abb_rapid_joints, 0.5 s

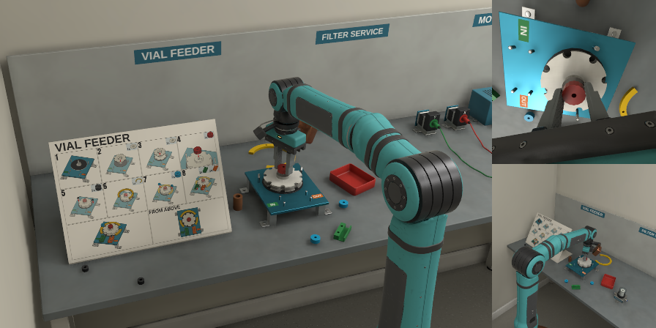R joints 29 -1 101 0 79 70, 573 -288 104, 0 0 -100, 99 -16 0, 32. Camera -206 934 1012, 51 -68 -53, -79 -61 2
MoveAbsJ [29.4,-0.8,101.3,-0.1,79.2,69.6], vmax, fine, tool0;
g_MoveTo 32.2;

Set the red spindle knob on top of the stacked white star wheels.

MoveAbsJ [29.3,-0.7,101.3,-0.1,79.5,138.8], vmax, fine, tool0;
g_MoveTo 23.1;
